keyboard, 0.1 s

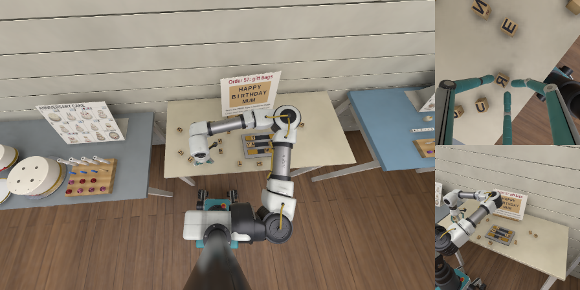R -78 874 236, 0 100 7, 12 7 -99, 33, tips 0 -38 200, 13 7 200, -14 7 200. Base. Camera 921, 0 93 36, 100 0 0

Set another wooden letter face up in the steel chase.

> x1
